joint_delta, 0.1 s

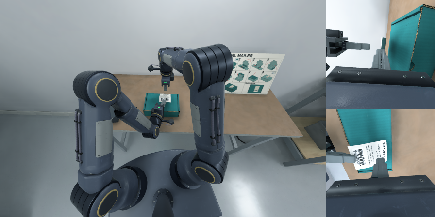R joints -36 41 -38 82 4 66 -70, 524 -148 172, 0 0 -100, 96 -28 0, 0. L joints -36 57 6 127 14 -75 -109, 445 -119 139, 84 -51 -18, -18 5 -98, 0. Torso joints 545. Base. Head -13 56. Camera 42 -18 686, 54 -13 -83, -23 -97 0

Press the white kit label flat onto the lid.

R507511505505504484498500 L500500500499500502499500 B500500500
